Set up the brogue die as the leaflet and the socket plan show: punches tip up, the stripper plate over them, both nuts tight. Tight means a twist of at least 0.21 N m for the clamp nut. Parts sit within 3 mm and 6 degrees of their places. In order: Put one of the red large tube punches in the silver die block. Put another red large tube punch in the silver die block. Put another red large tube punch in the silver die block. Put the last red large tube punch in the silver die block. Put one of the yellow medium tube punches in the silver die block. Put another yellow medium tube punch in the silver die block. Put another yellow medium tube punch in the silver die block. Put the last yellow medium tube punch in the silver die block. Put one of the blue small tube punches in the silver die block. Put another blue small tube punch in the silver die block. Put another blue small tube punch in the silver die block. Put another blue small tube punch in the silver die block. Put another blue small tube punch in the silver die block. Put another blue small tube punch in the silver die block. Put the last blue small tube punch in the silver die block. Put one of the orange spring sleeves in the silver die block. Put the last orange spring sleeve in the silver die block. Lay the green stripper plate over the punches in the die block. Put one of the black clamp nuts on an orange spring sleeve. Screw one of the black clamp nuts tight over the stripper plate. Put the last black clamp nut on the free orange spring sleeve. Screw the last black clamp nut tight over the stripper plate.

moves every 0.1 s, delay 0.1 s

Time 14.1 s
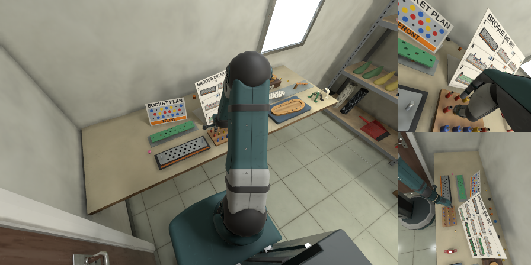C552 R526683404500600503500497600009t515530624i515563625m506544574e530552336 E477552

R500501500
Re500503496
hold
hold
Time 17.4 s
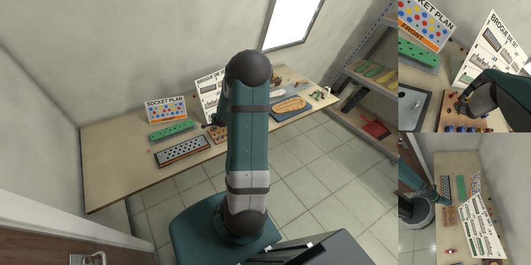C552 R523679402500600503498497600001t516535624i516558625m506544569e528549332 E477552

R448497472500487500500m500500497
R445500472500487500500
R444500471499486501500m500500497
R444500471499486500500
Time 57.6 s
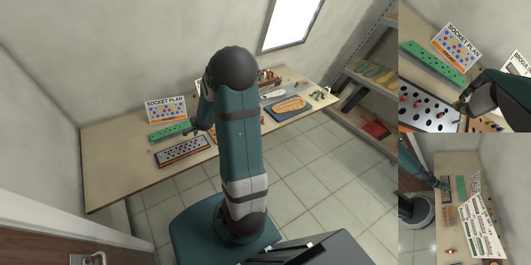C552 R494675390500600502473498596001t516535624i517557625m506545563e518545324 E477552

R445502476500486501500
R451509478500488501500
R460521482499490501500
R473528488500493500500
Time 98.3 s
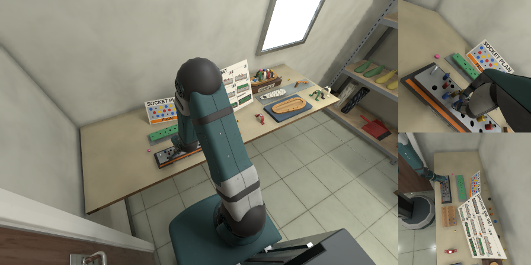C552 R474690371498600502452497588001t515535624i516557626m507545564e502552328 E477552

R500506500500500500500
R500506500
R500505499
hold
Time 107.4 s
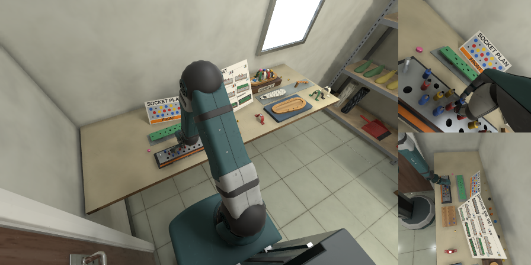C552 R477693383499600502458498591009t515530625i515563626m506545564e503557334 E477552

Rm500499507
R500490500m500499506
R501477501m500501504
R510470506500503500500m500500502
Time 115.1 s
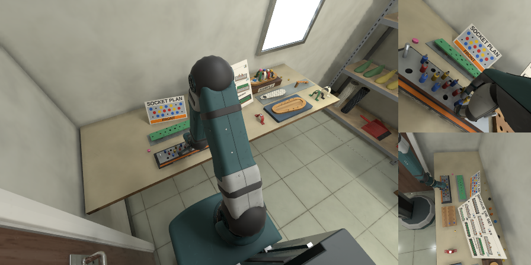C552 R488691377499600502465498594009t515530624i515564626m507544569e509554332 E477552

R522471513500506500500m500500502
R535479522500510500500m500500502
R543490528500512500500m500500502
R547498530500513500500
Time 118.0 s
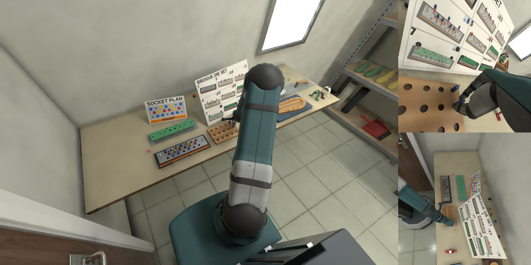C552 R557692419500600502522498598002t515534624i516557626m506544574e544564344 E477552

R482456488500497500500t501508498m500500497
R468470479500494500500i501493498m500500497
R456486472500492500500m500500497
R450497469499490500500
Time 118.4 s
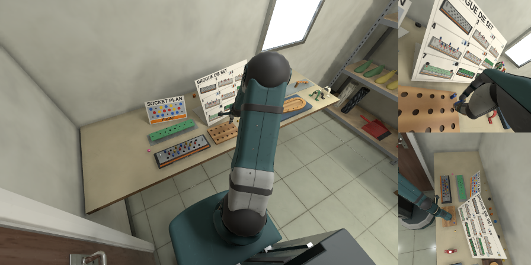C552 R547676413500600503516497599001t515535624i516557625m506544570e539552334 E477552

R448500469499489500500i501492498m500500497
R448501469500489500500
R447500468500489501500
R447500468499488501500m500500497
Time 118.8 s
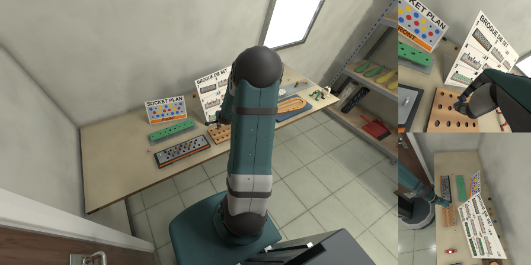C552 R527675400500600503501497600001t515535624i516557626m507544567e531547328 E477552

R447501468499487500500
R447501469500486500500
R448505469500486500500m500501498
R455516474499488501500
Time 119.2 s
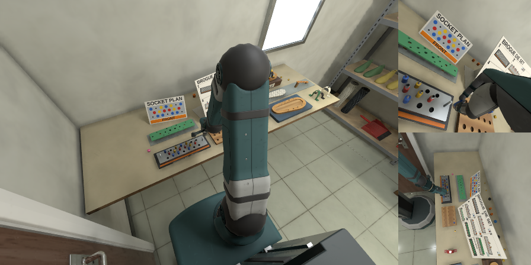C552 R509675389500600503485497599001t515535624i516557626m507544564e523544323 E477552

R466527480499491501500
R480530489
R491526495
R496515499
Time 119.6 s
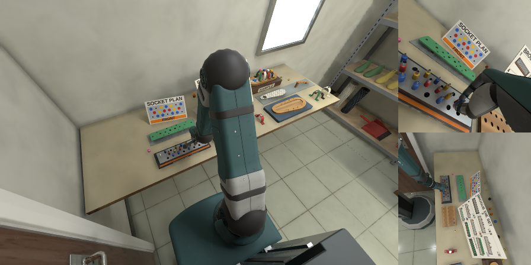C552 R496685381500600502472498596001t515535624i516557626m507546563e515548328 E477552

R498505500
hold
hold
hold
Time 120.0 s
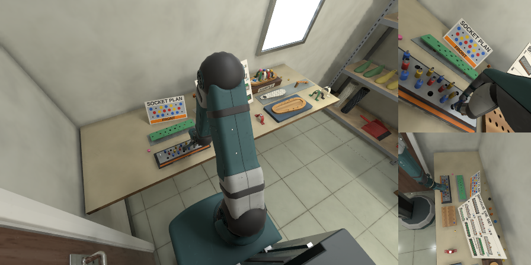C552 R495688381499600502472497596001t515535624i516557626m507546563e514551331 E477552

R500502500
R500503500
R500505500
R500505500
R500506500
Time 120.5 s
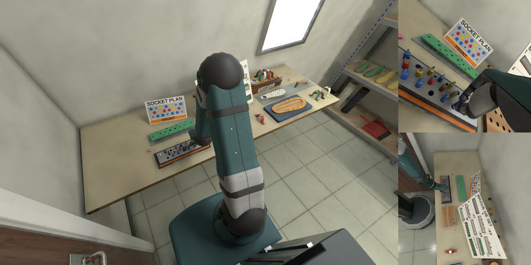C552 R495689381499600502472497596001t515535624i516557626m507546563e513552332 E477552

R500506500
R500506500
R500506500
R500505500
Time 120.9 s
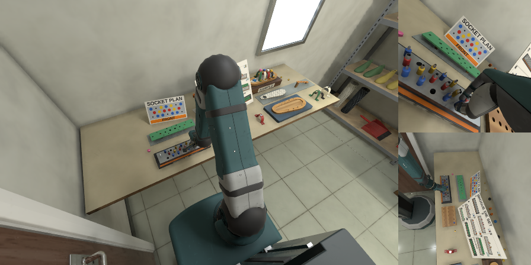C552 R495692381499600502472497596001t515535624i516557626m507546563e513554334 E477552

hold
hold
Rt501506498i501495498
Rt500502499i500498499
Rt500499500i500501500
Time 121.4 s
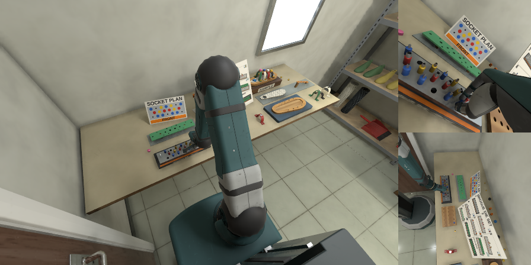C552 R495693381499600502472497596001t515535624i516557626m507546563e512555335 E477552

Rt500497500i500503500
Rt500495500i499505500
Rt500494500i499507500m500498504
Rt500498500i499505500m500497505
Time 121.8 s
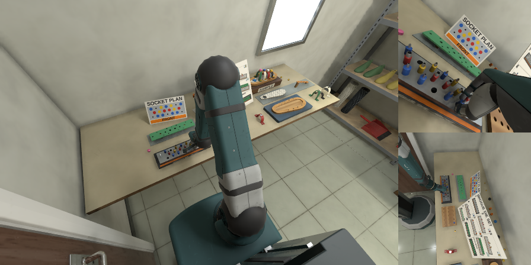C552 R495693381499600502472497596006t515532624i516560625m507546563e512555335 E477552

Ri500502500m500499505
R500497500m500500503
R500485500m500500502
R503473502m500500502
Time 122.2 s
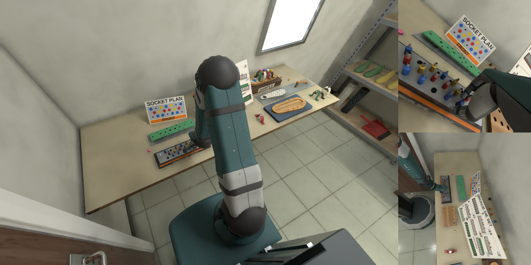C552 R495693381499600502472497596010t515529624i515564626m507543568e512555335 E477552

R514469511500504500500m500500502
R527474522500508500500m500500502
R538485532500511500500m500500502
R544495536500512500500m500500502
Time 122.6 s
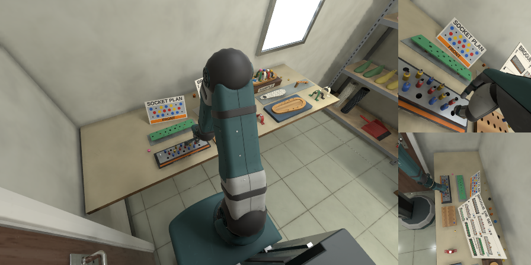C552 R500682386499600503477497597009t515530624i515564626m507543570e518547328 E477552

R547499538500512500500m499500502
R548500538500512500500m499500502
R548500538500511499500
R548500538500510499500m500501502
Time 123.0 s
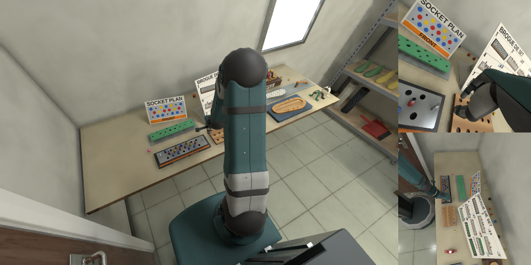C552 R515680398499600502492497600009t515530624i515564626m506543572e526549331 E477552

R548500538501510499500
R548500537501510500500
R548501537500509500500
R546503536500508499500
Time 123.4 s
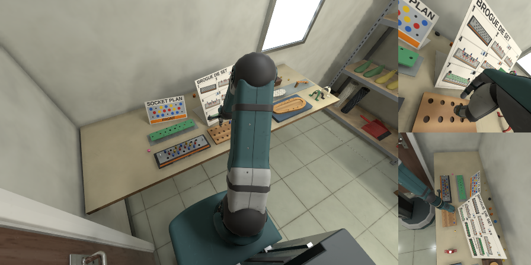C552 R537680415500600503509498600010t515530624i515564626m506544574e534555337 E477552

R537516528501506499500
R525530518501504499500
R512534509
R505528503
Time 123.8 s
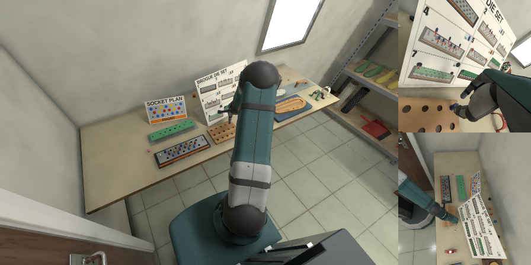C552 R550684426500600502517498599010t515530624i515564626m506544575e541564345 E477552

R501515499
R500505499
hold
R500500500500500500500
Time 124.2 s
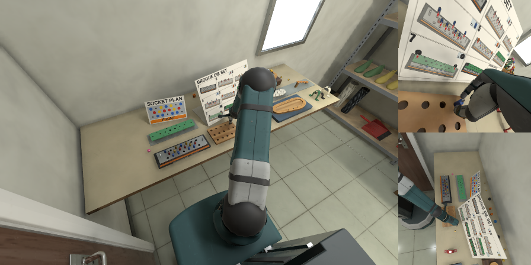C552 R553694428500600503518497598010t515530624i515564626m506544575e542569348 E477552

Rt500504500i500495500
hold
Rt500504500i500494500
Rt501504500i501494500
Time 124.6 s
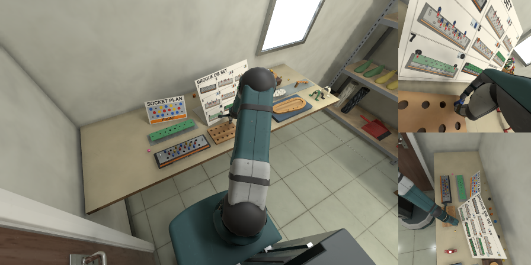C552 R553694428500600503518497598004t515533624i516560626m506544575e542569348 E477552

Ri501494500
Rt500501500i500497499
Rt500505498i501494497m500500498
Rt500508497i501492496m500500497
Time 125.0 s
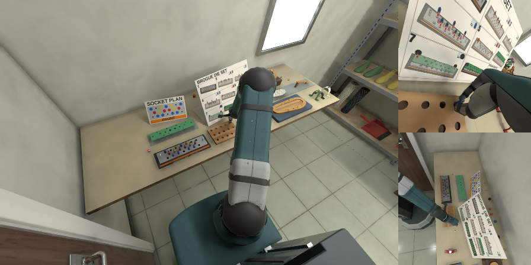C552 R553694428500600503518497598002t515534625i516557626m506544575e542569348 E477552

R500498500t501508497i501493497m500500497
R500487500t501508498i501492498m500500497
R499474499m500500497
R495462496500499500500m500500497
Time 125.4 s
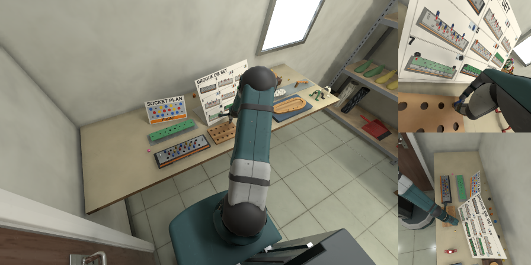C552 R553691428500600503518497598001t515534624i516557625m506544571e542568347 E477552

R487457492500498500500m500500497
R474467484500496500500
R462482476500493500500t501508498m500500497
R455494472499492500500
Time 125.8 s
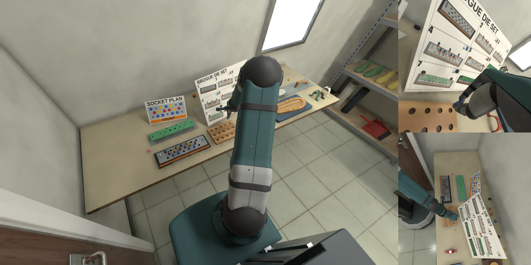C552 R545676423500600503513497599001t515534624i516556626m506544568e538557339 E477552

R453498471499491500500m500500497
R453500471500491500500
R452501470500490500500m500500497
R452501470499490500500
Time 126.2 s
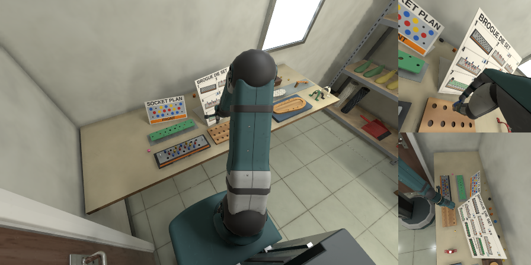C552 R527675411500600504500496600001t515534624i516556626m506544564e531551333 E477552

R452500471499490500500
R452501471499489501500
R453504472500489501500
R461516476500491500500
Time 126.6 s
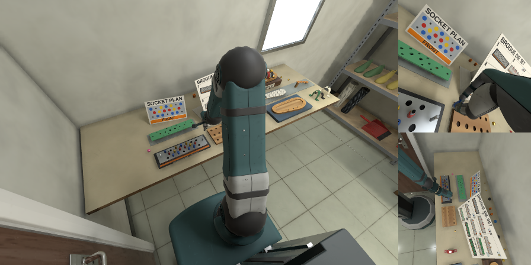C552 R508676400500600503485497599001t515534624i516556626m506544563e523547328 E477552

R471526483500493500500
R483529491
R492524496
R497514498
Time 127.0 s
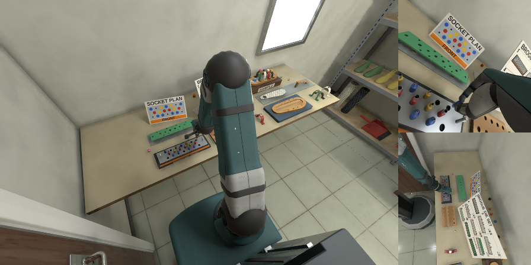C552 R499684394500600503477497597001t515534624i516556626m506544563e517551332 E477552

R499505499500500500500
R499500500
hold
hold
hold
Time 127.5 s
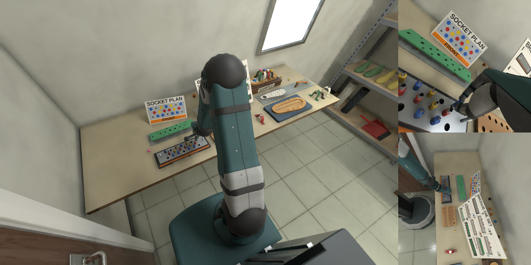C552 R498688393499600503477497597001t515534624i516556626m506544563e516553335 E477552

R501500500
R501502501
R501504501
R501505501
R500506500
R500506500
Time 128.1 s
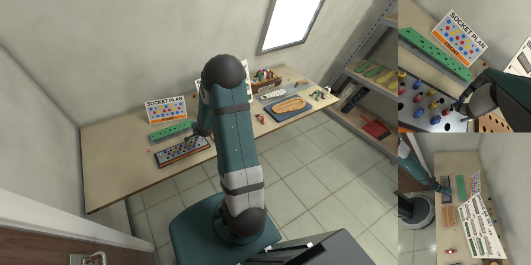C552 R498689394499600503477497597001t515534624i516556626m506544563e516554336 E477552

R500506500
R500506500
R500506500
R500504500
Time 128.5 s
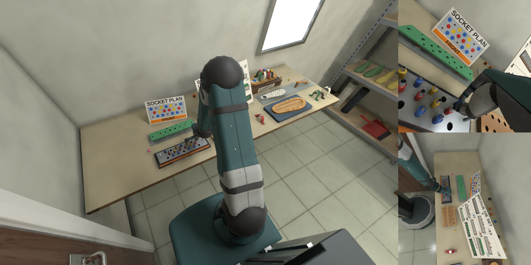C552 R498691394499600503477497597001t515534624i516556626m506544563e515556337 E477552

hold
hold
Rt501504499i501496499
Rt500501500i500499500
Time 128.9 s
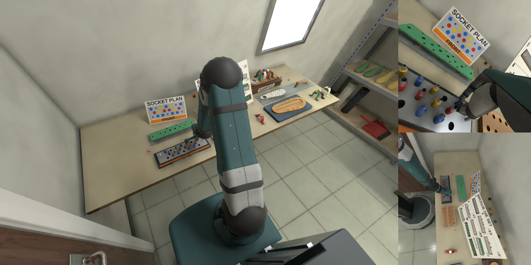C552 R498692394499600503477497597001t515534624i516556626m506544563e515557338 E477552

Rt500498500i500502500
Rt500496500i499504500
Rt500494500i499507500m500500502
Rt500496500i499506500m500500504
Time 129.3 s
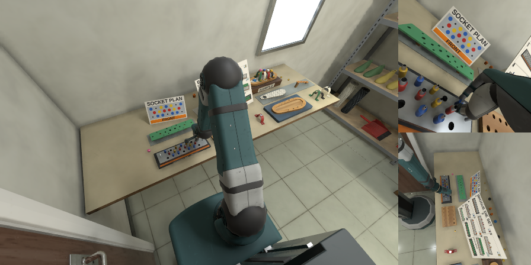C552 R498692394499600503477497597005t515532624i516558626m506544563e515557338 E477552

Rt500499500m500499504
Rm500499507
R500494500m500500505
R500480500m500501504
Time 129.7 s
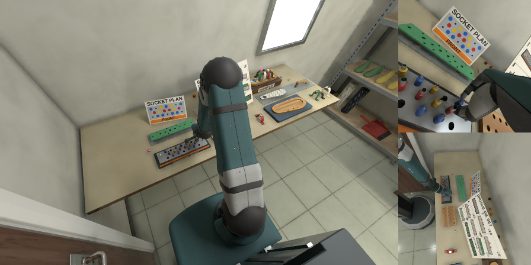C552 R498693394499600503477497597010t515529624i515564626m506543568e515557338 E477552

R500465500499500500500t500501500m500500502
R500451501496500499500m500500502
R500444501494500499500m500500502
R500441501493500498500m500500502
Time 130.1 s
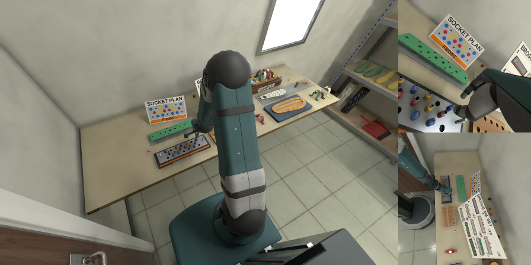C552 R498683394500600502477498597010t515529624i515565626m507544572e517548329 E477552

R503444497493501498500
R509450490492502498500
R517462480493503498500
R524480470495504499500
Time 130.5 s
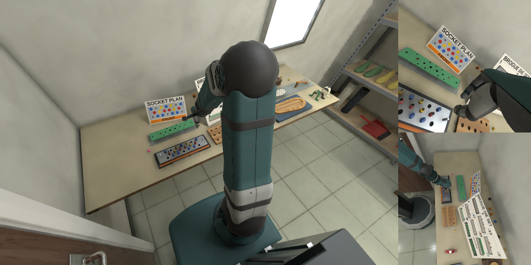C552 R499660393502600493478507597009t515530624i515565626m507543574e522537311 E477552

R526495467497505499500
R523500472498504500500
R516500482499503500500
hold
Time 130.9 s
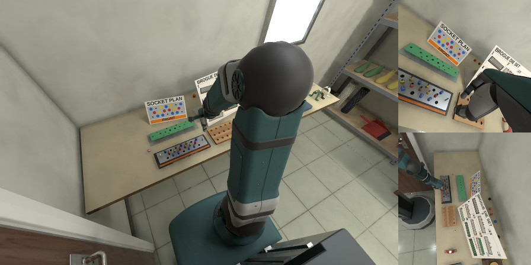C552 R509652380502599487484513598009t515530624i515565626m507543574e526533299 E477552

R503501498
hold
hold
B502500500
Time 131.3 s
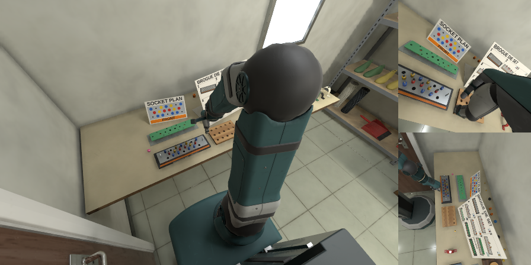C552 R511652377502599486486514598009t515530624i515565626m507543574e527532297 E477552

B508500501
B517500503
B528500504
B538500505
